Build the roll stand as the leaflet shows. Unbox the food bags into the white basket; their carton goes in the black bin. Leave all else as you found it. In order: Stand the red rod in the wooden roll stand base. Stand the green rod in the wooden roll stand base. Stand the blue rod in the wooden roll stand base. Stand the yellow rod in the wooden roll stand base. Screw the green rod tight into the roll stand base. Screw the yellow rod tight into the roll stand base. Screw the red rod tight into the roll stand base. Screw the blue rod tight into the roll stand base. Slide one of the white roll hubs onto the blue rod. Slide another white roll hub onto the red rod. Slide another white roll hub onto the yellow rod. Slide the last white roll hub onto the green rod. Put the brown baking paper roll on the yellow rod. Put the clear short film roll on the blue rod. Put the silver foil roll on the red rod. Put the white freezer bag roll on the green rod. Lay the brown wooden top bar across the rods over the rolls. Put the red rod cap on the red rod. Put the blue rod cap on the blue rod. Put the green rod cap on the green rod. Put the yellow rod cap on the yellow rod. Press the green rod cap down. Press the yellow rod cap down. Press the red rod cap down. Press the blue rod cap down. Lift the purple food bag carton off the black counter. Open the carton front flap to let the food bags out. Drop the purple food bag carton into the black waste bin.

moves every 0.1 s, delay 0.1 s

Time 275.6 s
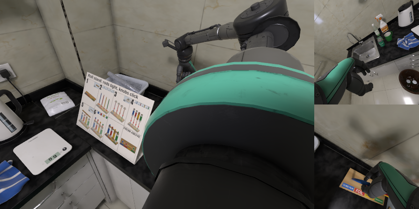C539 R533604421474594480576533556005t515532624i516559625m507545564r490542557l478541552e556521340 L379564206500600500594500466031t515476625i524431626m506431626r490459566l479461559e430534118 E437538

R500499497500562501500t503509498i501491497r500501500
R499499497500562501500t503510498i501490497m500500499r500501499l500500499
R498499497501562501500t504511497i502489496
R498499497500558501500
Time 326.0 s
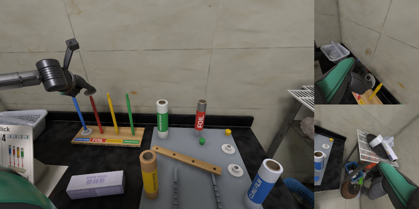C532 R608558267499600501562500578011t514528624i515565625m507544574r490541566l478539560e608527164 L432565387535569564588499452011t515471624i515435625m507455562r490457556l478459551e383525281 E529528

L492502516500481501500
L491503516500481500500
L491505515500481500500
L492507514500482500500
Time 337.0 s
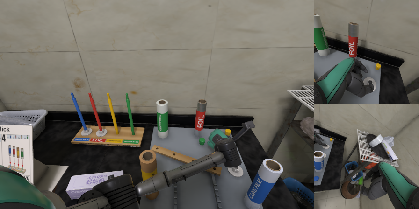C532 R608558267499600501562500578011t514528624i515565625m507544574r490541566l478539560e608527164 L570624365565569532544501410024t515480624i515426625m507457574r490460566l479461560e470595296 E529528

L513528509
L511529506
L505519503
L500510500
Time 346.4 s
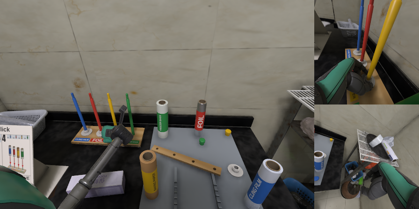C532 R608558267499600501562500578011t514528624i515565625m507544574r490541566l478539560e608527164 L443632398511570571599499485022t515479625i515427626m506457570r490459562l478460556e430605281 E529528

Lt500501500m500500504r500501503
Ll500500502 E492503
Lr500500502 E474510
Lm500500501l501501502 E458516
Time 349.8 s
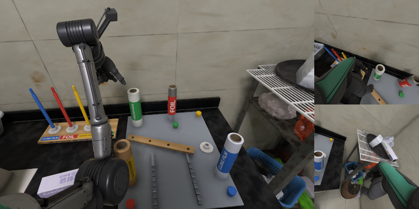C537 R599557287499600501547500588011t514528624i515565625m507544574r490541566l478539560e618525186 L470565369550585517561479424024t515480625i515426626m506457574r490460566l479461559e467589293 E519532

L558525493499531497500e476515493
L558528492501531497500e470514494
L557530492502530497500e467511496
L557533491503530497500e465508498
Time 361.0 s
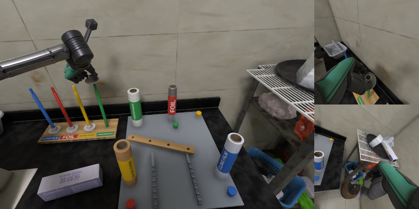C537 R599556287499600501547500588011t514528624i515565625m507544574r490541566l478539560e618525186 L435568387519582555595500468011t515471624i515435625m507456567r490458560l478460554e390537293 E519532

hold
L500501500
hold
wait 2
L501504500
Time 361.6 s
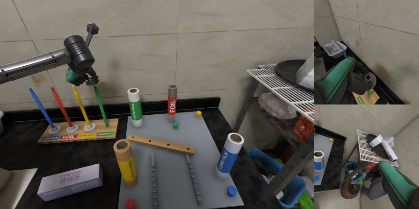C537 R599556287499600501547500588011t514528624i515565625m507544574r490541566l478539560e618525186 L435569387519582555595500468011t515471624i515435625m507456567r490458560l478460555e389537293 E519532

L501509501
L500517501
L500524501
L500536500
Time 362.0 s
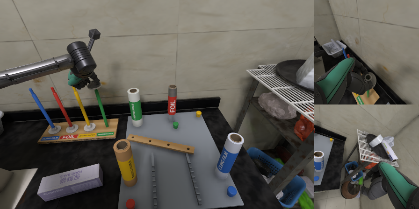C537 R599557287499600501547500588011t514528624i515565625m507544574r490541566l478539560e618525186 L435578388519582555595500468011t515471624i515435625m507456567r490458560l478460555e390538293 E519532

L500545500e502506502
L500551500
L500552500
L500554499
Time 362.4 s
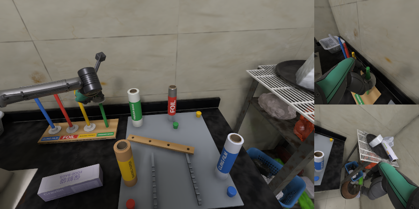C537 R599557287499600501547500588011t514528624i515565625m507544574r490541566l478539560e618525186 L435599388519582554595500468011t515471624i515435625m507456567r490458560l478460555e391542295 E519532

L500552500
L500552500
L499551500e511513509
L499544500e511511509
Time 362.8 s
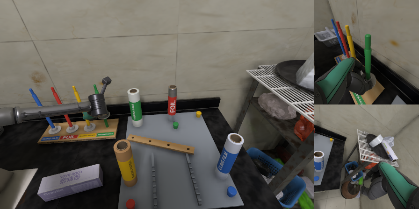C537 R599557287499600501547500588011t514528624i515565625m507544574r490541566l478539560e618525186 L435621388519582554595499468011t515471624i515435625m507456567r490458560l478460555e395548298 E519532

L500535500t501495499m500500501r500500501e510509508
L500526500
L500518500
L500509500
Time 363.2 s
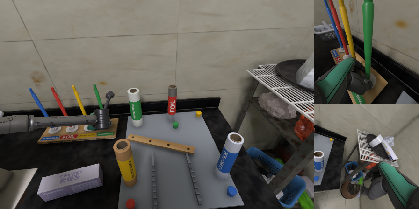C537 R599556287499600501547500588011t514528624i515565625m507544574r490541566l478539560e618525186 L435630388519582554595499468011t515471624i516435625m507456568r490458560l478460555e398552300 E519532

hold
L500500500
hold
Lt501497500i500502500
L499499499t500499500i500501500
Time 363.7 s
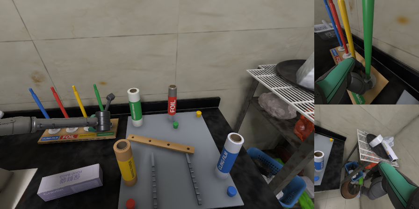C537 R599556287499600501547500588011t514528624i515565625m507544574r490541566l478539560e618525186 L435631388519582554595499468011t515471624i515435625m507456568r490458560l478460555e398552300 E519532

L499498499t500501500i500499500
L499498499t500501500
Lt500502500i500498500
Lt500503500i500497500
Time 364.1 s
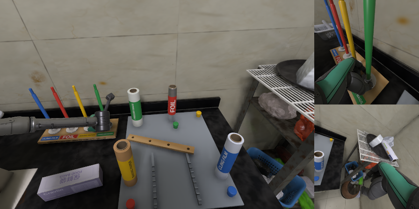C537 R599556287499600501547500588011t514528624i515565625m507544574r490541566l478539560e618525186 L435630387519582554595499468014t515473624i515434625m507456568r490458560l478460555e398552300 E519532

Lt500506500i500494500m500500501r500500501l500500501
Lm500501503r500501503l500500502
Lt500504500m500500505r500502503
Lr500501503l500500502
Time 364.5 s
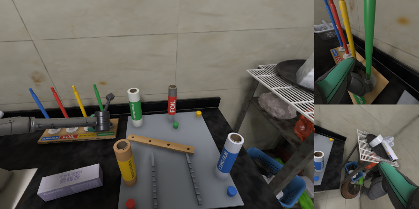C537 R599556287499600501547500588011t514528624i515565625m507544574r490541566l478539560e618525186 L435630387519582554595499468022t515479624i515428625m507457571r490460563l478460556e398552300 E519532

L499494496i500499500m499500503r500500502
L498486490r500500502l501500502
L496473486
L495461484
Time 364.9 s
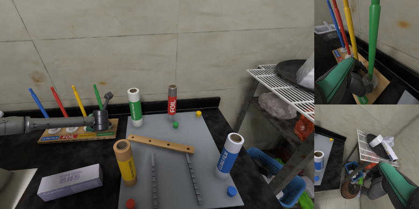C537 R599556287499600501547500588011t514528624i515565625m507544574r490541566l478539560e618525186 L434622383519582554595499468023t515480624i516427625m506457574r490460566l479460559e394549297 E519532

L496451487l500501501
L497447492
L499446496
L500445499
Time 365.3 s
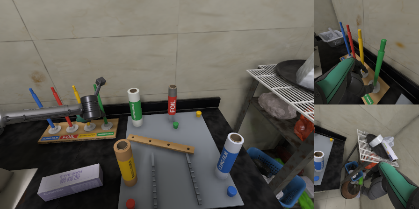C537 R599556287499600501547500588011t514528624i515565625m507544574r490541566l478539560e618525186 L433604380519582555595500468023t515480624i516427625m506457574r490460566l478461560e387544290 E519532

L500445500
L500445500
L500446500e497487497
L500446500
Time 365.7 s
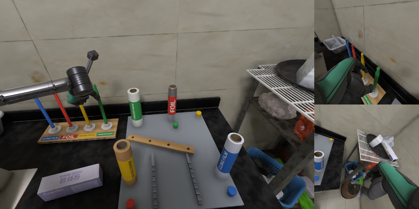C537 R599557287499600501547500588011t514528624i515565625m507544574r490541566l478539560e618525186 L433581380519582555595500468023t515480624i516427625m506457574r490460566l478461560e385539288 E519532

L500459501
L500481500
hold
hold
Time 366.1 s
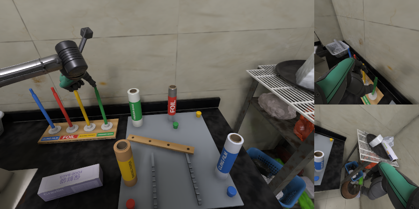C537 R599557287499600501547500588011t514528624i515565625m507544574r490541566l478539560e618525186 L432570380519582555595500468023t515480624i516427625m506457574r490460566l478461560e385537288 E519532

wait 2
Lt500501500i500498500m500500501
Lt500509502i501490502m500498514
Lt500520501i503480501m499488534
Lt500527499i504474499m498458546
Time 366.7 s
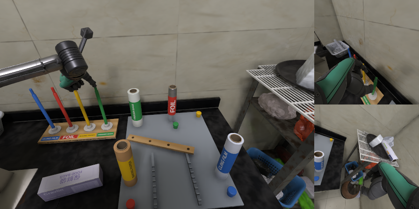C537 R599557287499600501547500588011t514528624i515565625m507544574r490541566l478539560e618525186 L432571380519582555595500468033t515486626i516419627m506457584r490460566l478461560e385537288 E519532

Lt500523497i506479498m501446534
Li505488497m502453514
Lm502474502
Li502498499
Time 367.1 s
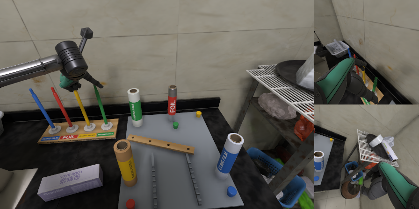C537 R599557287499600501547500588011t514528624i515565625m507544574r490541566l478539560e618525186 L432571380519582555595500468096t515511623i523397625m506400626r490460566l478461560e385537288 E519532

Li501497499
E507510
E521534
E538562
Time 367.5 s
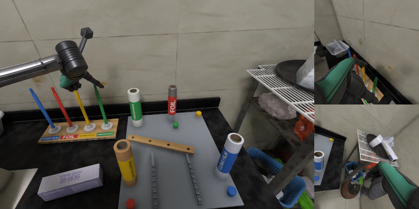C537 R599556286499600501548500588011t514528624i515565625m507544574r490541566l478539560e617525185 L434570381519582554594500467096t515512623i524397625m506394626r490460566l478461560e386537289 E519533

E548579
E545574
hold
hold
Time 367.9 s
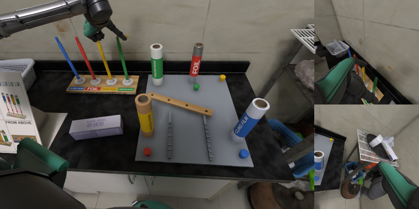C555 R609550269499600501564500577011t514528624i515565625m507544574r490541566l478539560e608518166 L465564394529582550587500450096t515512623i524396625m506393626r490460566l478461560e400531313 E530551

hold
hold
hold
hold
hold
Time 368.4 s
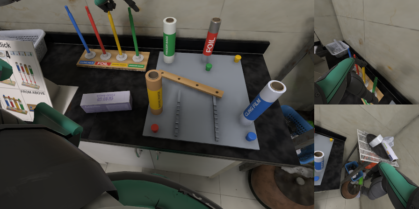C557 R610549267499600501565500576011t514528624i515565625m507544574r490541566l478539560e606518165 L468563395530582549586500448096t515512623i524396625m506393626r490460566l478461560e402530315 E531553

L508500482496502502500t500496501i500503500m500504499
L516500464491505505500t500491501i500509500m500510499
L521499452489508507500t500487501i500510500m500511500
L522499450489508508500t500487500i500507499m500513500
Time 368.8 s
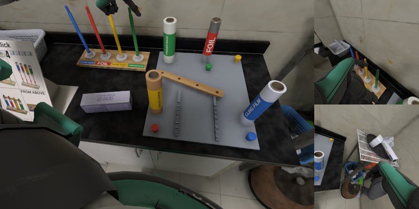C557 R610549267499600501565500576011t514528624i515565625m507544574r490541566l478539560e606518165 L473564380527588538582500442080t515501624i523407626m506404625r490460566l478461560e402530315 E531553

L522500449488508508500t500490500i500508499m500511500
L522500449488508508500t500495500i500502500m500503500
L523500449488508509500t500497500i500501500m500501500e518493514
L523500449489508509500t500498500i500501500m500501500e521490515
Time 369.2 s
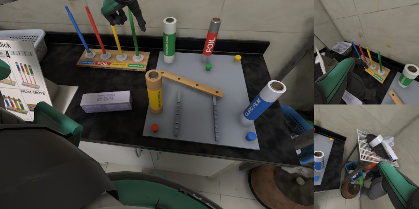C557 R610549267499600501565500576011t514528624i515565625m507544574r490541566l478539560e607518165 L482564358519596521575500434068t515493624i523411625m506411625r490460566l478461560e407528319 E531553

Re500500501 L523500449489508510500t500494500i500504500m500504500r500500499l501500499e524479515
Re500500499 L523501449489508510500t501500500i500502500m500502500r500500501l501500500e528467513
L523501449489508510500t500501500r500500501e532461512
L521503452490507510500e536464510
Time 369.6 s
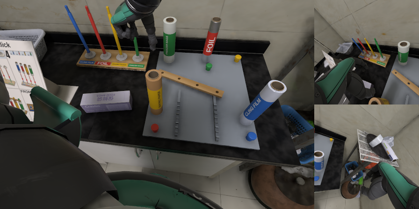C557 R610549267499600501565500576011t514528624i515565625m507544574r490541566l478539560e606518165 L490565337507600506567500426064t515492624i523414625m506414625r490460566l479461559e418517325 E531553

L515510464492506508500e530475507
L509517477495504505500e521485504
L504518489e512493502
L501515497e506497501
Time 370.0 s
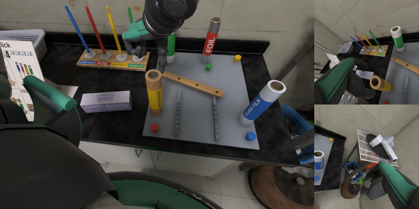C557 R610549267499600501565500576011t514528624i515565625m507544574r490541566l478539560e606518165 L493571328501600501563500423064t515492624i523414625m506414625r490460566l479461560e428509326 E531553

L500510500e502497500
L500507500e502495499
hold
hold
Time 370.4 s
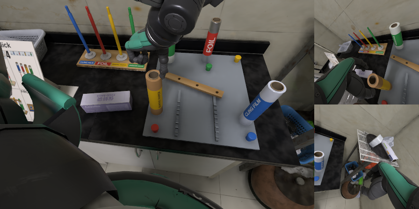C557 R610549267499600501565500576011t514528624i515565625m507544574r490541566l478539560e606518165 L494574328501600500563500423064t515492624i523413625m506414625r490460566l479461560e429508326 E531553

hold
hold
L501513500e506495500
L501525499e510497502
L501526499e508503504
